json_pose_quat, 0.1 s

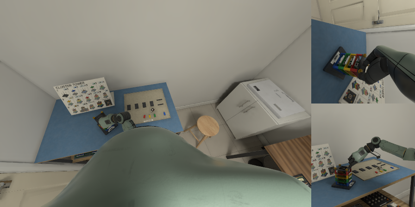R 507 301 157, 67 26 -69, -36 93 0, 3, tips 19 39 149, 23 69 150, 8 54 75, -14 52 67. Base. Camera 97 -13 941, 52 -11 -85, -20 -98 0
{"arm": {"position": [0.507, 0.301, 0.157], "rotation": [0.387, -0.169, 0.903, 0.074], "gripper": 0.003, "thumb": [0.019, 0.039, 0.149], "index": [0.023, 0.069, 0.150], "middle": [0.008, 0.054, 0.075], "ring": [-0.014, 0.052, 0.067]}, "base": [0.000, 0.000, 0.000]}

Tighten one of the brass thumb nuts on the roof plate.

{"arm": {"position": [0.507, 0.300, 0.155], "rotation": [0.387, -0.168, 0.904, 0.071], "gripper": 0.000, "thumb": [0.018, 0.039, 0.149], "index": [0.023, 0.068, 0.150]}}
